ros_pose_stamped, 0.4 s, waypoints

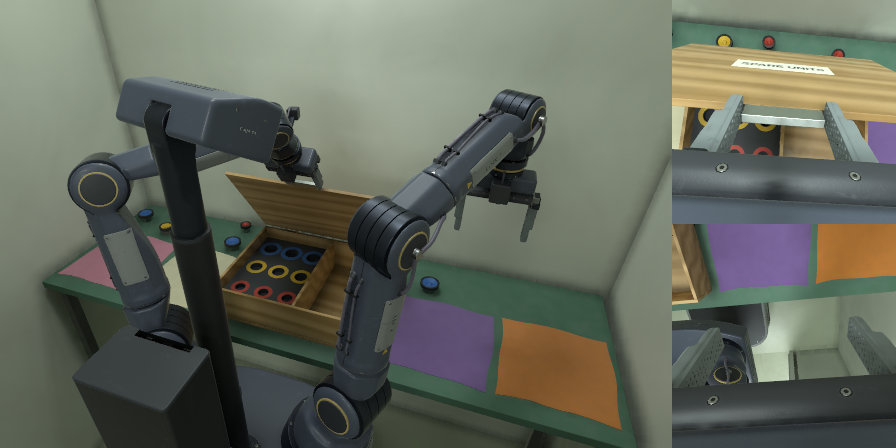R 342 -383 388, 0 0 -100, 0 -100 0, 110. L 424 40 378, 60 0 -80, 0 -100 0, 70. Base. Camera -417 -340 846, 79 28 -54, 34 -94 0
right_pose: {position: {x: 0.3421, y: -0.3827, z: 0.3880}, orientation: {x: -1.000, y: 0.000, z: 0.001, w: 0.001}}
right_gripper: {position: 0.1100}
left_pose: {position: {x: 0.4238, y: 0.0400, z: 0.3782}, orientation: {x: -0.948, y: -0.003, z: -0.317, w: 0.000}}
left_gripper: {position: 0.0698}
base: {forward: 0.0000, left: 0.0000, turn_left: 0.000}

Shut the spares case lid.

right_pose: {position: {x: 0.3419, y: -0.3829, z: 0.3879}, orientation: {x: -1.000, y: 0.000, z: 0.000, w: 0.000}}
left_pose: {position: {x: 0.3738, y: 0.0396, z: 0.3423}, orientation: {x: -0.960, y: -0.002, z: -0.281, w: 0.001}}
left_gripper: {position: 0.0635}
